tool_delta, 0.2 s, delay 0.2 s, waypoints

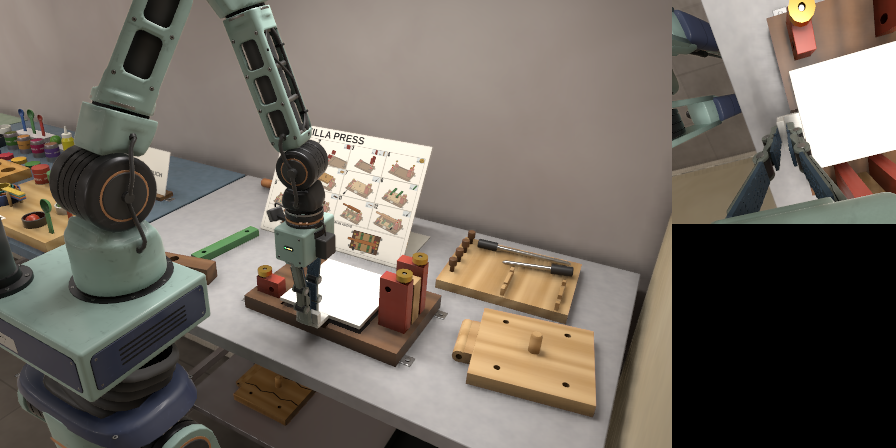R -51 582 797, 1 100 0, 52 -1 85, 11. Base. Camera 1500, 0 45 89, 100 0 0

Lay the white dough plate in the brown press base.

R500501498498500500489 B500500500
